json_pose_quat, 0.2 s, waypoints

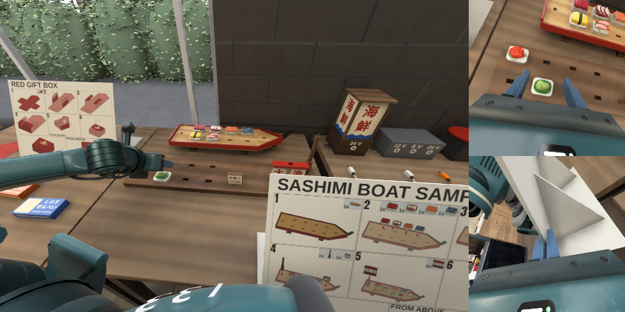R 337 -363 907, -46 77 -44, 83 21 -51, 3. L 416 400 845, 68 18 -71, 25 -97 0, 66. Base. Head 20 40. Camera 109 29 1218, 73 26 -64, 34 -94 0
{"right": {"position": [0.337, -0.363, 0.907], "rotation": [0.518, -0.618, -0.581, -0.111], "gripper": 0.003}, "left": {"position": [0.416, 0.400, 0.845], "rotation": [0.048, -0.918, -0.117, -0.377], "gripper": 0.066}, "base": [0.000, 0.000, 0.000], "head": [0.346, 0.691]}

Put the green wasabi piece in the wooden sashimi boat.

{"right": {"position": [0.336, -0.363, 0.908], "rotation": [0.516, -0.616, -0.585, -0.110], "gripper": 0.000}, "left": {"position": [0.413, 0.400, 0.836], "rotation": [0.049, -0.918, -0.118, -0.376]}, "base": [0.000, 0.000, -0.001], "head": [0.333, 0.686]}
